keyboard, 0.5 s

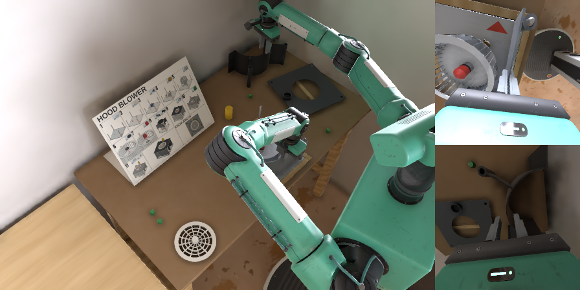R 199 1131 1311, 0 100 0, -59 0 81, 29. L 240 1182 783, 0 100 0, 70 1 -71, 3. Base. Camera 1277, 0 81 58, 100 0 0

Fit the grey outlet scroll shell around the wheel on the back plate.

L> a1 z14
